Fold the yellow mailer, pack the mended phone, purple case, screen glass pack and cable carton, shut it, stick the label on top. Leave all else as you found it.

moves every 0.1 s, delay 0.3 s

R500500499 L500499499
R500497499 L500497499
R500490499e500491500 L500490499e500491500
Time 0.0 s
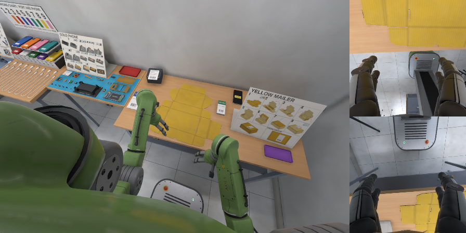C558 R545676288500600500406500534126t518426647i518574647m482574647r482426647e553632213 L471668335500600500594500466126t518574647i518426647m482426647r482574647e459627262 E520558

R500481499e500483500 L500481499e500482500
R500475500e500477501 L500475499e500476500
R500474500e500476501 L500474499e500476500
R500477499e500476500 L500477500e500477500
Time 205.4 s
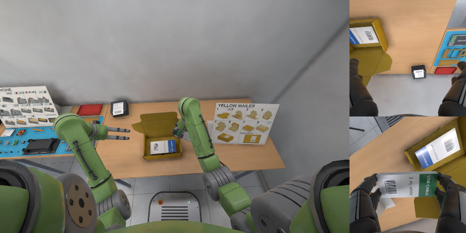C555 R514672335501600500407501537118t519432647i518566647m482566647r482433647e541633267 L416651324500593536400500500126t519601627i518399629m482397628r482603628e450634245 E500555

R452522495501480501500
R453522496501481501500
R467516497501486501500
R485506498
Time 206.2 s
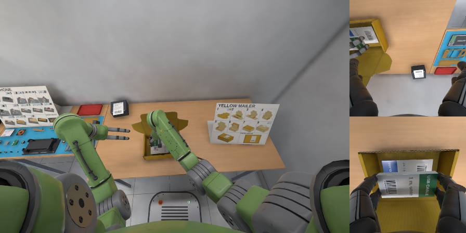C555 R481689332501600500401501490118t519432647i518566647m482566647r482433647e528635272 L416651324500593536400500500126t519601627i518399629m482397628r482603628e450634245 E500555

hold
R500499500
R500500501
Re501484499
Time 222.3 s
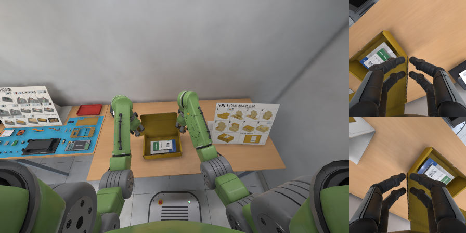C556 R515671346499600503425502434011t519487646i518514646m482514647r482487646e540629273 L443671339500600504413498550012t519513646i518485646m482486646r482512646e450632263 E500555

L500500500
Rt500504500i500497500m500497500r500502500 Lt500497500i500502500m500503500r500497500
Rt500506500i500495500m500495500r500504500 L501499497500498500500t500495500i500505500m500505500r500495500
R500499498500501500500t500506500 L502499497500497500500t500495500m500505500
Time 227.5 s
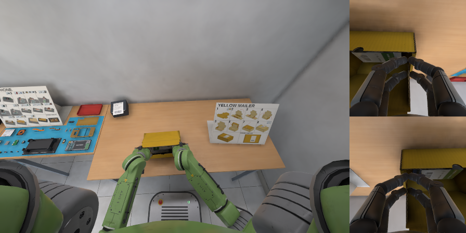C555 R508692324495583555400500490000t519496646i518509646m482506646r482490646e561645231 L456692320495583556400500491005t519510646i518490646m482491645r482513646e446636209 E500555

Lr500501500
Lm500499500
hold
hold
hold
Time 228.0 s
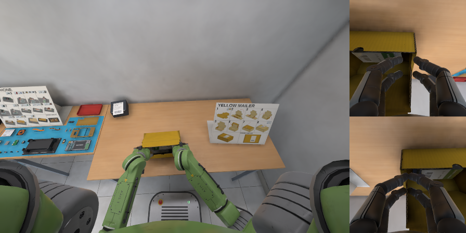C555 R508692324495583555400500490000t519496646i518509646m482506646r482490646e561645231 L456692320495583556400500491022t519519647i518481646m482481647r482520646e446636209 E500555

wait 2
L500499498
L500495492
L501491485
L502488481499500500500
L500488481498499500500
L491489484493498502500
L479490488487497506500
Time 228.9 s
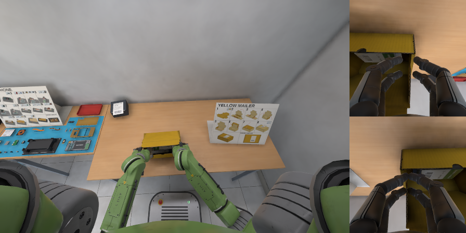C555 R508692324495583555400500490000t519496646i518509646m482506646r482490646e561645231 L456691316495583556400500491022t519519647i518481646m482481647r482520646e445634206 E500555

L467491495480495510500e519511530
L460491503476494511500t500503500i500497500m500497500r500503500e521517550
L463485518480496505500t500508500i500491500m500491500r500508500
L472480531488499496500t500514500i500486500m500486500r500513500
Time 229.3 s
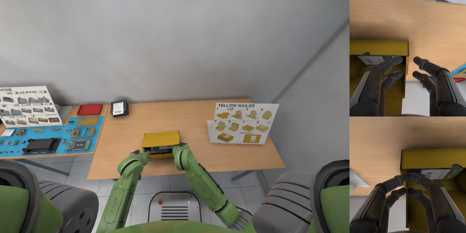C555 R508692324495583556400500490000t519496646i518509646m482506646r482490646e561645231 L452686310490587548401495489022t519519647i518481646m482481647r482519646e445632204 E500555

L480476541493502490500t500517500i500483500m500483500r500517500
L486474545496503489500t500501500i500499500m500499500r500501500
R500500500 L493476545497503488500t500501500i500498500m500499500r500502500
L503481540496502489500t500504500i500495500m500496500r500505500
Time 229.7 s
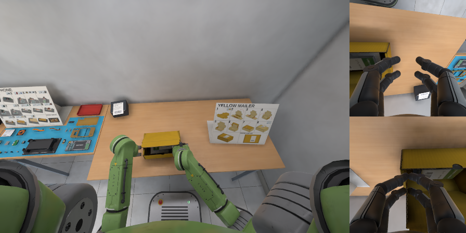C555 R508693324495583555400500490000t519496646i518509646m482506646r482490646e561645231 L438681314484596524402487486037t519527647i518474647m482474647r482526646e453638224 E500555

L518488532494501494500t500512500i500487500m500487500r500513500
L533495525492500499500t500516500i500483500m500483500r500517500
L544502519491500501500
L549505514491500502500
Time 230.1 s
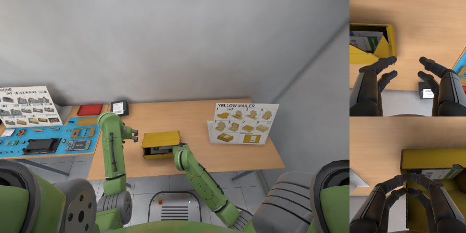C555 R508692324495583555400500490000t519496646i518509646m482506646r482490646e561645230 L436672332501598518400503491051t519534647i518467647m482468647r482533647e450635249 E500555

L546507509492500502500
L538508504495500501500
L528508499
L521509494499500499500
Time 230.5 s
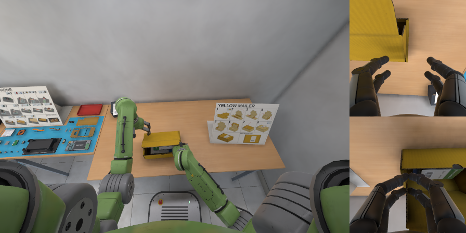C555 R508692324495583555400500490000t519496646i518509646m482506646r482490646e561645230 L452672341500600505400501491082t519549647i518451647m482452647r482549647e452630263 E500555

L518509492
L516509493
L510505496
L504501498
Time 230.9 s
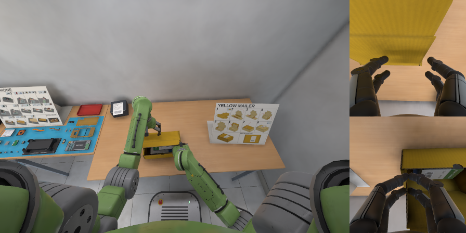C555 R508692324495583555400500490000t519496646i518509646m482506646r482490646e561645230 L464676341499600500400499490083t519549647i518450647m482451647r482550647e455629266 E500555

hold
hold
Ri500497499 Li500498500
Rt500498499i500500499m500502499r500501499
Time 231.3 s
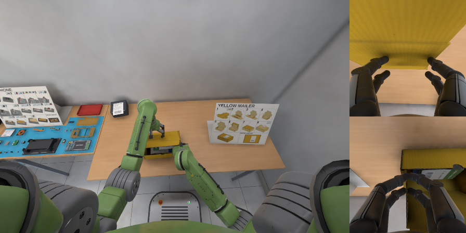C555 R508693324495583555400500490000t519496646i518509646m482506646r482490646e561645230 L469678339500600500400500490082t519549647i518451647m482451647r482550647e456630265 E500555

Rt500490500i500507500m500508501r500496500
Rt500485500i500511500m500513501r500492500 Li500497500
Ri500511501r500492501
hold
Ri500502500 Li500497500
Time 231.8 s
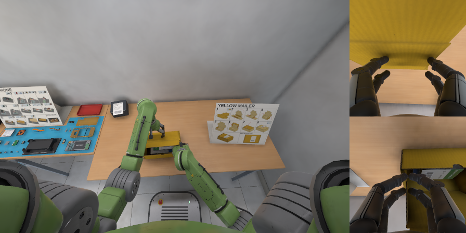C555 R508693324495583555400500490005t519490646i518511646m482510646r482487646e561645230 L469678339500600500400500490082t519549647i518451647m482451647r482550647e456630265 E500555

Rr500499500
Li500497500
Rt500501500
hold
Li500497500
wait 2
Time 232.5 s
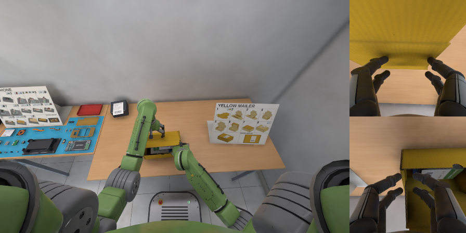C555 R508693324495583555400500490022t519481646i518519646m482519647r482481647e561645230 L469678339500600500400500490083t519549647i518450647m482451647r482550647e456630265 E500555

R500499498
R501495491
R502490484
R503488480499500500500
R504488481498500500500
R513489485496500500500
R524491491492500499500
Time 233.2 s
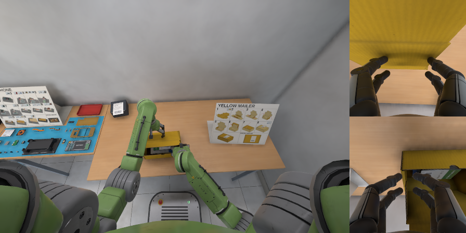C555 R508691321495583555400500490022t519481646i518519646m482519647r482481647e563644228 L469678339500600500400500490084t519549647i518450647m482451647r482550647e456630264 E500555

R537492497487500499500
R543492501483500498500t500496500i500503500m500504500r500497500 L500502498
R535486501479500496500t500491500i500509500m500509500r500491500 L501508493i500499500
R522479499476500493500t500486500i500514500m500514500r500486500 L501515487
